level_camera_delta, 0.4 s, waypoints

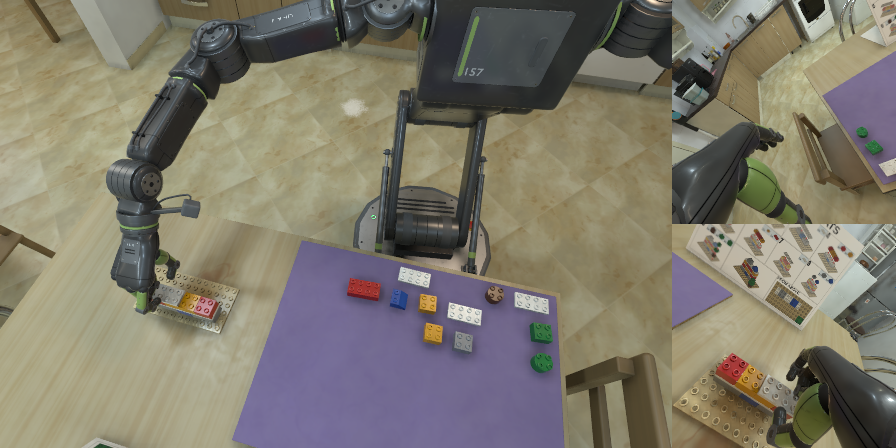R -328 673 276, 7 100 -5, -24 -3 -97, 22, tips 16 21 106, 17 73 107, 6 43 73, -10 41 64, -22 39 58. L 546 433 240, 0 100 0, 11 0 99, 96, tips 15 12 123, 21 -106 124, 4 -106 125, -13 -107 122, -28 -104 102. Base. Camera 738, -1 85 53, 100 1 0

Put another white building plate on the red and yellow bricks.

R591497501500501501491t500505499i501495499m500500500r500500501l500500500 L500500500 B500500500
